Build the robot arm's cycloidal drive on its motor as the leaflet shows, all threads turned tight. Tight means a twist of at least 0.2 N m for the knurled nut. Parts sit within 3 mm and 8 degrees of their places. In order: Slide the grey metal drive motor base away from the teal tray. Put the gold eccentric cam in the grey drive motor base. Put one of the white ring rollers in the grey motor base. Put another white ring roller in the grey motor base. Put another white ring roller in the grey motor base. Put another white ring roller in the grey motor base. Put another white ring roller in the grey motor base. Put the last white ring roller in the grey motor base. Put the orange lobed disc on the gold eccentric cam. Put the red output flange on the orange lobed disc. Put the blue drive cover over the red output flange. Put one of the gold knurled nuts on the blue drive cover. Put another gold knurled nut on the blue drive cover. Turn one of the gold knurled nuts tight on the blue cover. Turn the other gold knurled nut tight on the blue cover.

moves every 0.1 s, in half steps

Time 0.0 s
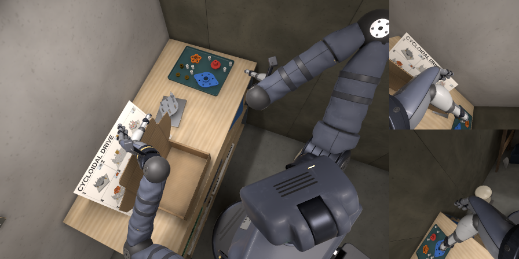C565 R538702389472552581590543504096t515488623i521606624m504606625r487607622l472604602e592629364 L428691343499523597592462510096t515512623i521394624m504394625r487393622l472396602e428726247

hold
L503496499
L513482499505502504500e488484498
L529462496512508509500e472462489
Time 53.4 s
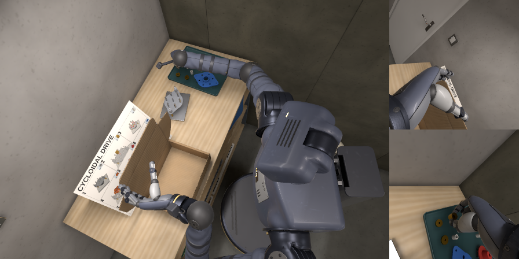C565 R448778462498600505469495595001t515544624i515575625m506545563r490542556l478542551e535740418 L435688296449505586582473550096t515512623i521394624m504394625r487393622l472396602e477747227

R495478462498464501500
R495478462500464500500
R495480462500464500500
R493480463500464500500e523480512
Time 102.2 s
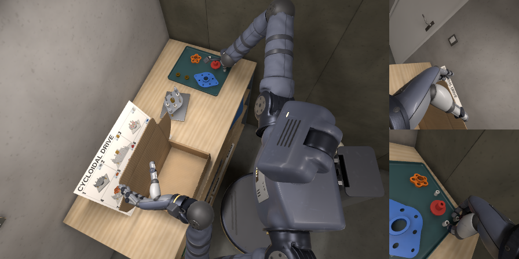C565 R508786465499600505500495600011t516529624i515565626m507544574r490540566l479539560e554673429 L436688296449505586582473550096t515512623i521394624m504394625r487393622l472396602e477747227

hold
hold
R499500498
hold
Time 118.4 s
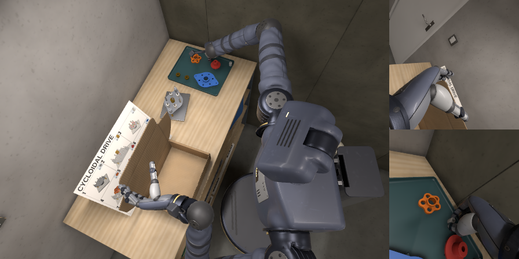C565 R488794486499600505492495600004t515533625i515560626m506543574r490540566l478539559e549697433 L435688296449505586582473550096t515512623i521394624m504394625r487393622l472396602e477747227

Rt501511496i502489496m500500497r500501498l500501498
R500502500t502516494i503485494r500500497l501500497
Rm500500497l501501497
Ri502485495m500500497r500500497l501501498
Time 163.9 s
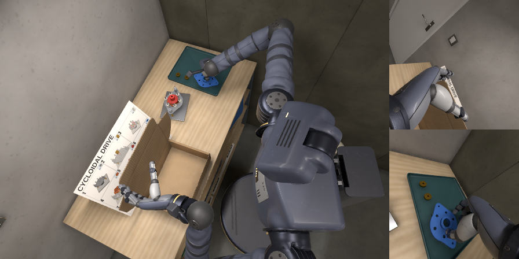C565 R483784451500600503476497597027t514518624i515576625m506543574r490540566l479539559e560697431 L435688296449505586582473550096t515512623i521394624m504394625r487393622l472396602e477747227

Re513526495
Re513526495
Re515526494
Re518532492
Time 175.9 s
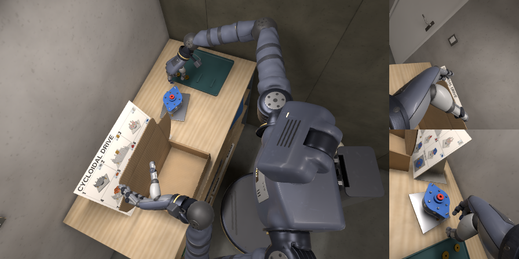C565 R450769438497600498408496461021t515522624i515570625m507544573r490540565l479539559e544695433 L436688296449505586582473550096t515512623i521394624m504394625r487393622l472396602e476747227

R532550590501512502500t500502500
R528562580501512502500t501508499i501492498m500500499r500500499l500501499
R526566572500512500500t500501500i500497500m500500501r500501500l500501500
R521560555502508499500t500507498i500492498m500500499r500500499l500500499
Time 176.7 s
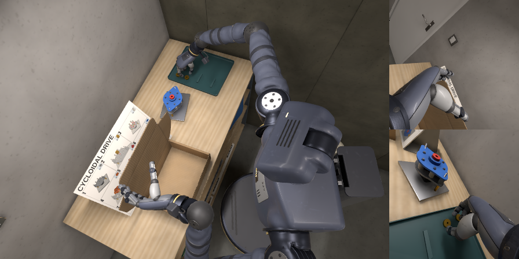C565 R457788457496600499405496469018t515524625i515569625m507544574r490540566l478539560e537699433 L435688296449505586582473550096t515512623i521394624m504394625r487393622l472396602e476747227

R500500500i500501500
hold
hold
hold
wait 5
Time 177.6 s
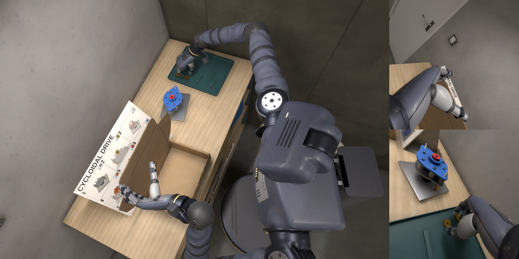C565 R457788457496600498405496469017t515524624i515569625m507544574r490540566l478539560e537699433 L435688296449505586582473550096t515512623i521394624m504394625r487393622l472396602e476747227

Re503504501
hold
Re502502499
Re500500500
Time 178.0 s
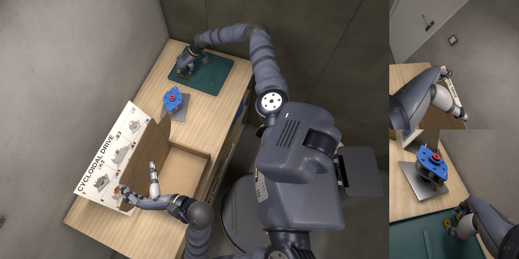C565 R457787457496600498405496469018t515524624i515569625m507544574r490540566l478539560e538699433 L435688296449505586582473550096t515512623i521394624m504394625r487393622l472396602e476747227

Re509512500 Le502500499
hold
hold
Re509512500 Le502500499
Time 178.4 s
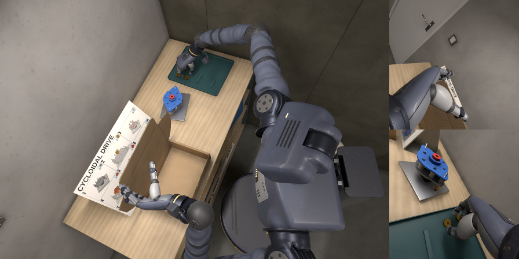C565 R457788457496600498405496469018t515524624i515569625m507544574r490540566l478539560e539701433 L435688296449505586582473550096t515512623i521394624m504394625r487393622l472396602e476747227

hold
hold
Re503508498
Re506512499
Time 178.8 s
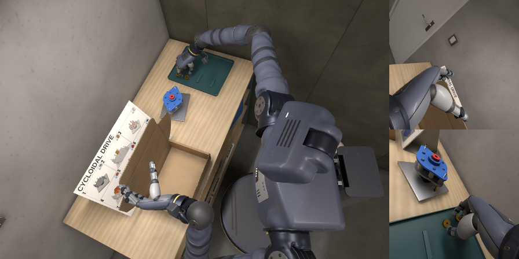C565 R457788457496600498405496470018t515524624i515569625m507544574r490540566l478539560e539702432 L435688296449505586582473550096t515512623i521394624m504394625r487393622l472396602e477747227

Re511518499
hold
Re508514498
R497496499e510518497
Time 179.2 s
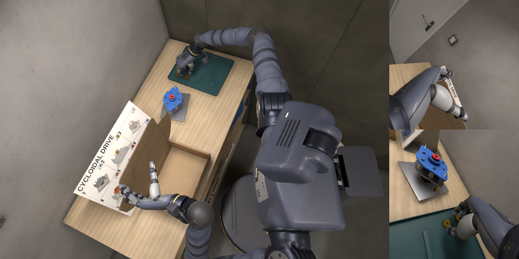C565 R457788457496600498405496470018t515524624i515569625m507544574r490540566l478539560e541705432 L435688296449505586582473550096t515512623i521394624m504394625r487393622l472396602e476747227

Re510524497
Re511528496
Re512536493
Re511540491
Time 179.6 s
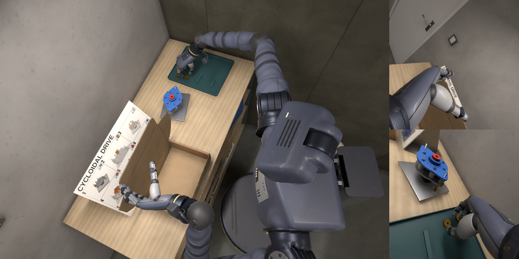C565 R457788457496600498405496469018t515524624i515569625m507544574r490540566l478539560e544711431 L436688296449505586582473550096t515512623i521394624m504394625r487393622l472396602e477747227

Re510540490
Re509546488
Re506550485
Re503542485
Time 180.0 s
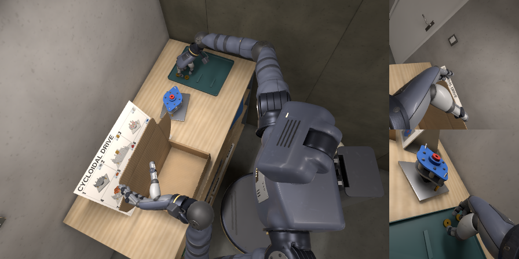C565 R457788457496600498405495470018t515524624i515569625m507544574r490540566l478539560e546721428 L435688296449505586582473550096t515512623i521394624m504394625r487393622l472396602e476747227

hold
hold
hold
R501516502
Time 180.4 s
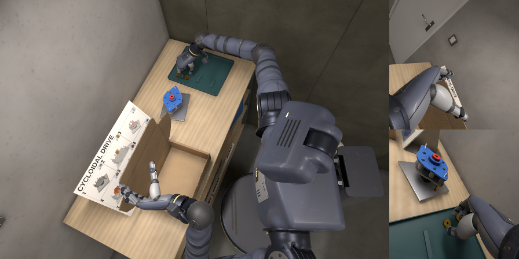C565 R457788457496600499405496470018t515524624i515569625m507544574r490540566l478539560e546724427 L436688296449505586582473550096t515512623i521394624m504394625r487393622l472396602e477747227

R499534503502500499500
R499538503
R499528503
R502516499
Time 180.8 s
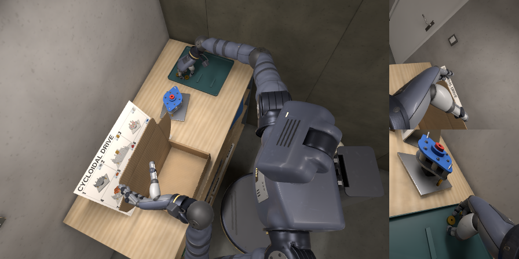C565 R457795458496600499405496470018t515524624i515569625m507544574r490540566l478539560e544728426 L435688296449506586582473550096t515512623i521394624m504394625r487393622l472396602e477747227

hold
hold
hold
Rt500504500i500496500
Rt500505500i500495500
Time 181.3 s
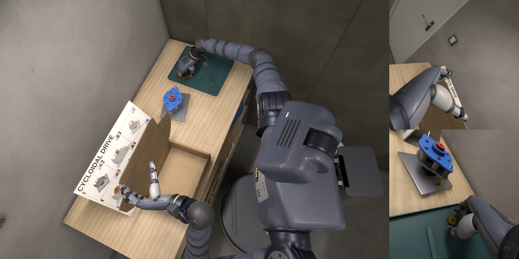C565 R457795458496600499405496470015t515526624i515568625m507544574r490540566l478539560e544728425 L435688296449505586582473550096t515512623i521394624m504394625r487393622l472396602e477747227

Ri500495500
Rt500504500i500495500
Rt500501500i500498500
Rt501506498i501493498m500500499r500500499l501500499
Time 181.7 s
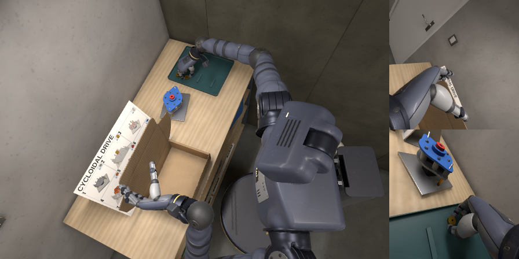C565 R457795458496600499405496470012t515528625i515565626m507544574r490540566l478539560e544728425 L435688296449505586582473550096t515512623i521394624m504394625r487393622l472396602e477747227

Rt501511497i502488496m500500497r500500497l501500497
Rt501514496i502486495
Rm500500497r500500497
Rt501515496m500500497r500500497l500500498
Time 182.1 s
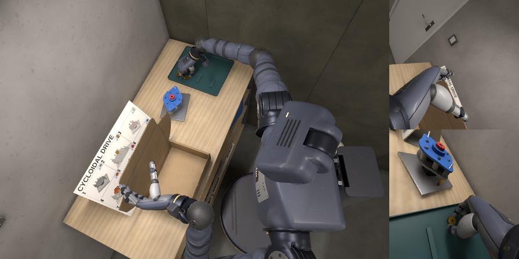C565 R457795458496600499405496470010t515529624i515563625m507544571r490540563l479539557e544728425 L435688296449505586582473550096t515512623i521394624m504394625r487393622l472396602e477747227

Rm500500497l500500498
R500500500m500500497r500500497l501500498
Rm500500497r500500497l501501498
hold
R499496498m500500497r500501497l500500498
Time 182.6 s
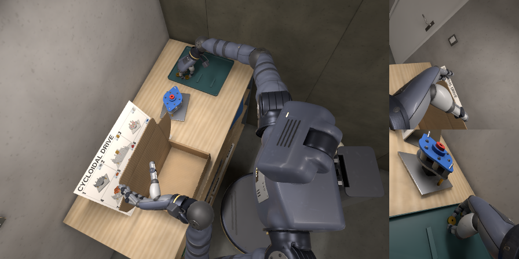C565 R457795458496600499405496470010t515529624i515563625m507544567r490540559l479540554e544728425 L436688296449505586582473550096t515512623i521394624m504394625r487393622l472396602e477747227

R497474495m500500497l500500498
R496446489
R491426471m500501498r499501499
R485420449l500501499
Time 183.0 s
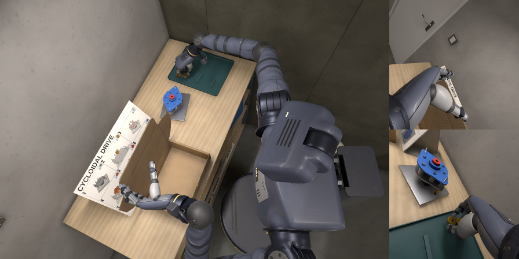C565 R456783453496600499405496470010t515529624i515563625m507545563r490541557l479540552e547722428 L436688296449505586582473550096t515512623i521394624m504394625r487393622l472396602e477747227

R479422434
R478428428r500502499
R474440421
R472456413497498499500
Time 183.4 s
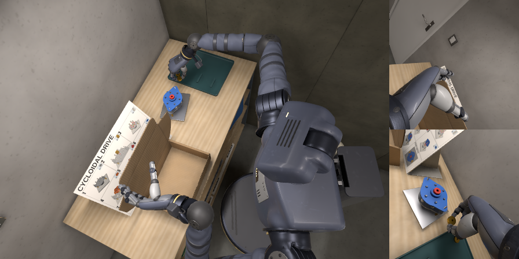C565 R451770439496600500405496470010t515529624i515563625m507545563r490543556l478541551e551714430 L435688296449505586582473550096t515512623i521394624m504394625r487393622l472396602e477747227

R471474406e489468509
R469486403
R468494401500498500500
R466494402
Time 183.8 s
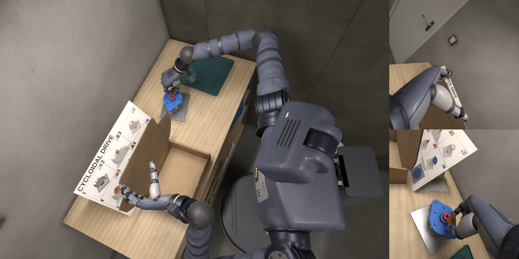C565 R443766416497600499405497468010t515529624i515563625m507545563r490543556l478541551e546704432 L436688296449505586582473550096t515512623i521394624m504394625r487393622l472396602e476747227

R471496411e420364501
R477500421
R484512442
R490518469
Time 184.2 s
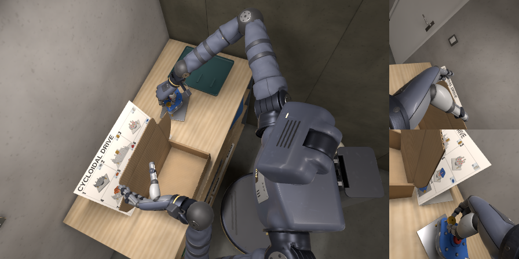C565 R439768401497600499405497468010t515529624i515563625m507545563r490543556l478541551e530681431 L435688296449505586582473550096t515512623i521394624m504394625r487393622l472396602e477747227

R497514490
R499506498
hold
hold
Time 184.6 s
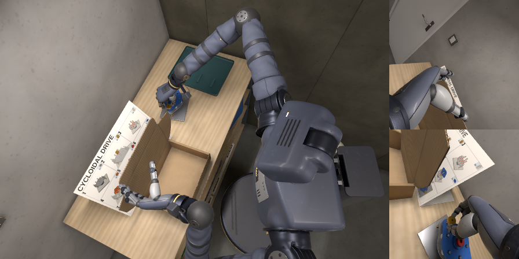C565 R439769400497600499405496468010t515529624i515563625m507545563r490543556l478541551e527679430 L436688296449505586582473550096t515512623i521394624m504394625r487393622l472396602e477747227

hold
hold
hold
hold
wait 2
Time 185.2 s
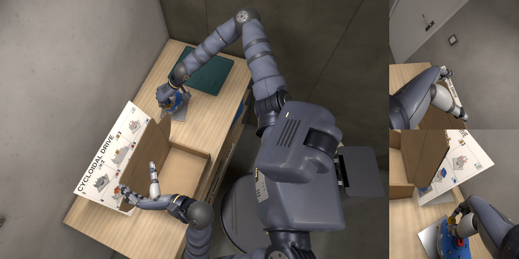C565 R439769400497600499405496468010t515529624i515563625m507545563r490543556l478541551e527679430 L435688296449505586582473550096t515512623i521394624m504394625r487393622l472396602e477747227

R500502500502500499500
R500506500503500498500
R500508500
R502510499
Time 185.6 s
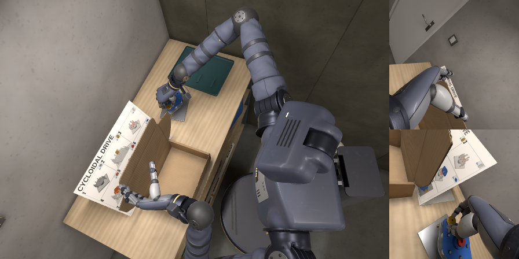C565 R439770400498600500405498468010t515529624i515563625m507545563r490543556l478541551e525678429 L435688296449505586582473550096t515512623i521394624m504394625r487393622l472396602e477747227

R500510500
R500510500
R500510500
R500508500
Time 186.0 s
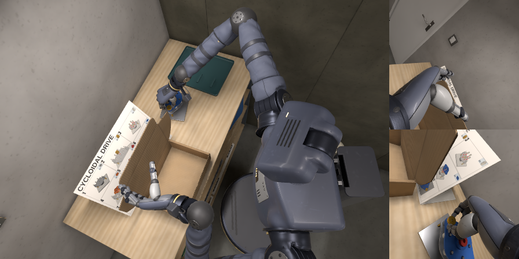C565 R439772400498600500405498468010t515529624i515563625m507545563r490543556l478541551e524678429 L435688296449505586582473550096t515512623i521394624m504394625r487393622l472396602e477747227

R500506500
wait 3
Rt500511497i501490498
Rt500504499i500497499
Rt500499500i500501500
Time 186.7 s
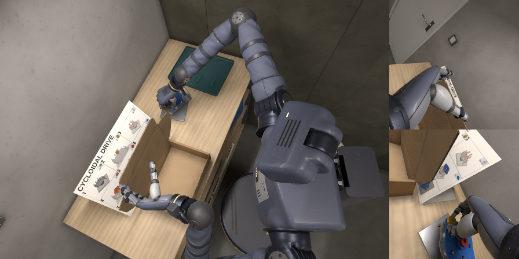C565 R439773400497600500405498468011t515529624i515564625m507545563r490543556l478541551e523678429 L436688296449505586582473550096t515512623i521394624m504394625r487393622l472396602e477747227

Rt500498500i500502500
Rt500497500i500503500
R500500500t500496500i500504500
Rt500495500i500505500m500499505r500498504l500500503
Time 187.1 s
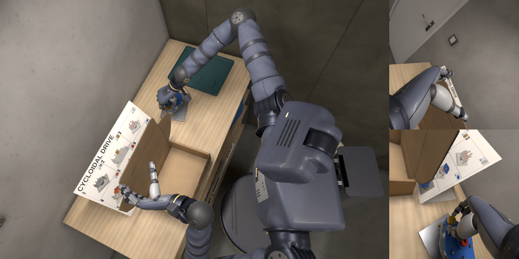C565 R439773400498600500405498468015t515526624i515567625m507545563r490543556l478541551e523678429 L435688296449505586582473550096t515512623i521394624m504394625r487393622l472396602e477747227

Rm499499506r500499503l500499503
Rt500498500m499500506r500498507l500499505
Rm499500506l501498504
R501496502m500499505r500500504l500500503
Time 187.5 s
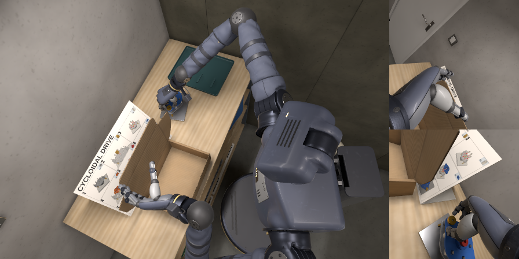C565 R439773400498600500405498468021t515523624i515571625m506544570r490541562l478540556e523678429 L435688296449505586582473550096t515512623i521394624m504394625r487393622l472396602e477747227

R501476511500502500500r500500502l500500502
R502458524500506500500m500500502r500500502l500500502
R506464556500514500500l501499502
R511482585500522500500r500500502
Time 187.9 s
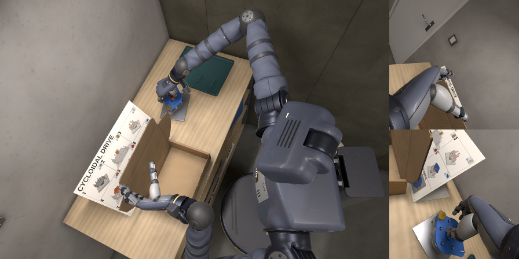C565 R440766409497600501403498475020t515522624i515571625m506543574r490541565l479539559e531681431 L436688296449505586582473550096t515512623i521394624m504394625r487393622l472396602e477747226

R511496599498526501500t500505499i500496499r500500501e553540509
R511502602498526501500t500502500i500498500m500500501e531512503
R508504601500524500500t500504499i500496499m501500500e516492500
R510506600502524499500t501508499i501491499m500500497r500500497l500500498
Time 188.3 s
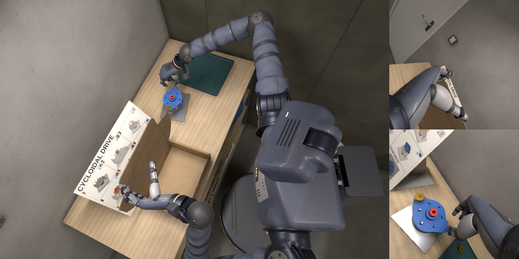C565 R442767431497600500400497494015t515526624i515568625m507543574r490541566l479539559e539686432 L435688296449505586582473550096t515512623i521394624m504394625r487393622l472396602e477747227

R511518599502524499500t500501500i500499500m500501500r500499500l500501500
R509532595501522502500t500505499i500496499m500500499r500500499l500500499
R509548591501522502500t499494501i499505501m500500502r500500502l500500501
R508554585501522502500t500495501
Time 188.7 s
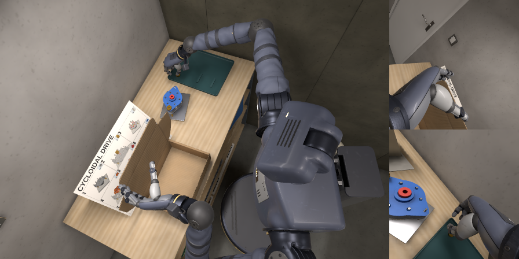C565 R444775451496600500401496511012t515528623i515566625m507543573r490540565l479539559e541696433 L436688296449505586582473550096t515512623i521394624m504394625r487393622l472396602e477747226

R507556574500520500500
R506554561502516499500
R502546537503510501500i500501500
R501534518
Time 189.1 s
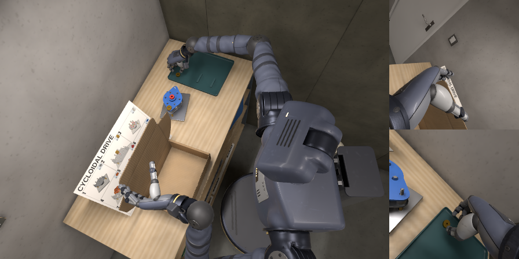C565 R445786462496600500402496520018t515524624i515569625m507544574r490540566l479539559e541714430 L435688296449506586582473550096t515512623i521394624m504394625r487393622l472396602e477747227

R501518506
R501506502
hold
hold
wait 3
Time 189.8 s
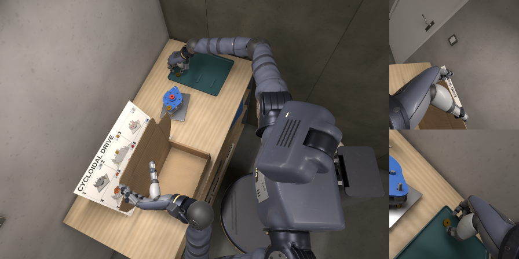C565 R445787463496600501402496520018t515524624i515569625m506544574r490540566l479539559e541716430 L435688296449505586582473550096t515512623i521394624m504394625r487393622l472396602e477747227

Re503516496
R499500498e503540489
Re504554482
R500500500e501560477
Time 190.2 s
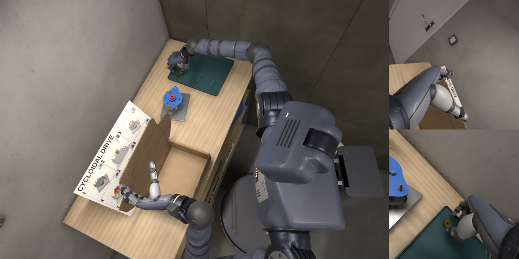C565 R445787462496600501402496520018t515524624i515569625m506544574r490540566l479539559e542723427 L435688296449505586582473550096t515512623i521394624m504394625r487393622l472396602e477747227

Re496564472
Re492562470
R500498500e486560467
Re480558463
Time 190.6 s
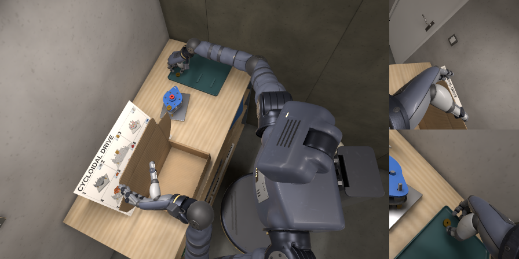C565 R445787463496600501402495520018t515524624i515569625m506544574r490540566l479539559e540737421 L435688296449505586582473550096t515512623i521394624m504394625r487393622l472396602e477747227

Re473556460
Re468552458
Re475534471
hold
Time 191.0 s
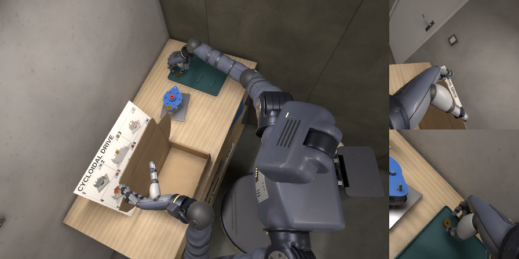C565 R445787463496600501402495520018t515524624i515569625m506544574r490540566l479539559e534747413 L435688296449505586582473550096t515512623i521394624m504394625r487393622l472396602e477747227

hold
hold
R501518502
R501534502499502498500
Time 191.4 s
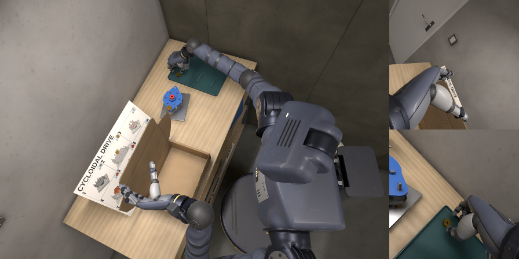C565 R445789463496600501402496520018t515524624i515569625m506544574r490540566l479539559e534747413 L436688296449505586582473550096t515512623i521394624m504394625r487393622l472396602e477747227

R501538502
R500530500
hold
R500504500
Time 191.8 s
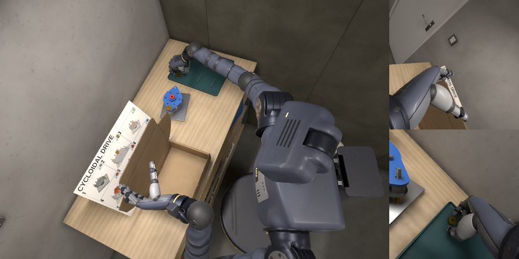C565 R445795463497600500402497521018t515524624i515569625m506544574r490540566l479539559e533749411 L435688296449505586582473550096t515512623i521394624m504394625r487393622l472396602e477747227

hold
hold
Rt500504500i500496500
Rt500505500
Rt500505500i500495500
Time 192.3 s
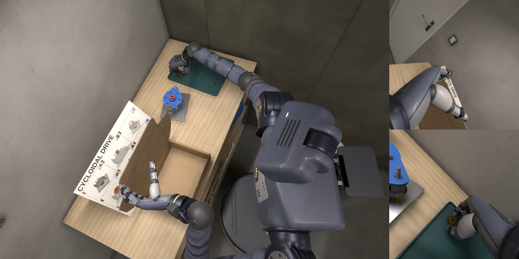C565 R445795463497600501402496521013t515527624i515567625m506543574r490540566l479539559e533749411 L435688296449505586582473550096t515512623i521394624m504394625r487393622l472396602e477747227

Rt500504500i500495500
Rt500504500i500495500
Rt500502499i500497499
Rt500508498i501492498m500500498r500500498l500500499
